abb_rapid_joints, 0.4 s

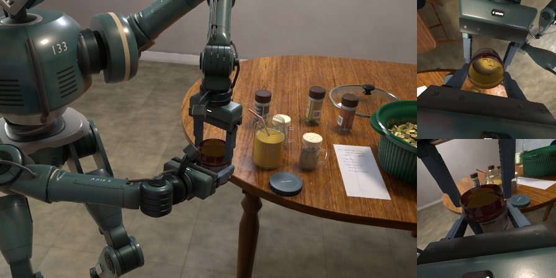R joints 66 -19 -71 38 -46 62 -87, 414 305 103, -43 88 -18, 90 44 0, 80. L joints -28 135 22 111 124 -66 145, 414 305 147, -1 0 -100, -92 -38 1, 74. Torso joints 273. Camera 1099 -129 674, -72 44 -53, 51 86 3
T_ROB_R: MoveAbsJ [65.5,-19.0,-70.5,37.9,-46.0,62.5,-87.2], vmax, fine, tool0;
T_ROB_R: g_MoveTo 80.2;
T_ROB_L: MoveAbsJ [-28.3,134.9,22.4,110.5,124.2,-66.3,145.5], vmax, fine, tool0;
T_ROB_L: g_MoveTo 73.9;
Set_torso [272.9];

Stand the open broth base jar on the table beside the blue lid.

T_ROB_R: MoveAbsJ [65.4,-18.7,-70.6,38.6,-46.1,62.2,-86.9], vmax, fine, tool0;
T_ROB_R: g_MoveTo 110.0;
T_ROB_L: MoveAbsJ [-28.4,134.9,22.4,110.4,124.1,-66.2,145.5], vmax, fine, tool0;
T_ROB_L: g_MoveTo 64.3;
